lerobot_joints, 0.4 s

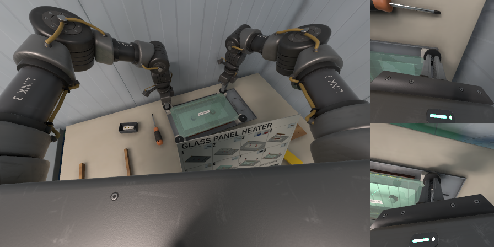R joints 91 17 -116 51 -70 16 -94, 659 -275 902, 0 0 -100, 65 -76 0, 8. L joints 97 3 -121 81 -61 12 90, 554 71 903, -1 0 -100, 98 19 -1, 8. Torso joints 776. Base. Camera 116 -5 1454, 49 -3 -87, -6 -100 0
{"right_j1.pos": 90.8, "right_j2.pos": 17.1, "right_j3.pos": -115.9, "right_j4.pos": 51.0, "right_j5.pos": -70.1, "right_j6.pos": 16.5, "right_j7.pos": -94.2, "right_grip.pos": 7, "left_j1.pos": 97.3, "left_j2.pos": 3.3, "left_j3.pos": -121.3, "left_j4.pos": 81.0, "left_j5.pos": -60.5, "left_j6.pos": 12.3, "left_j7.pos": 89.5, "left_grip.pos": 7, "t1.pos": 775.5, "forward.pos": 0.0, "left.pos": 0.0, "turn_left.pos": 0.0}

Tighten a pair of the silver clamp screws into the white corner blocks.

{"right_j1.pos": 88.9, "right_j2.pos": 17.5, "right_j3.pos": -109.9, "right_j4.pos": 48.6, "right_j5.pos": -73.9, "right_j6.pos": 12.5, "right_j7.pos": -46.2, "right_grip.pos": 0, "left_j1.pos": 100.6, "left_j2.pos": 1.7, "left_j3.pos": -127.6, "left_j4.pos": 83.0, "left_j5.pos": -54.1, "left_j6.pos": 14.8, "left_j7.pos": 42.0, "left_grip.pos": 0, "t1.pos": 774.8, "forward.pos": -0.2, "left.pos": 0.0, "turn_left.pos": 0.0}
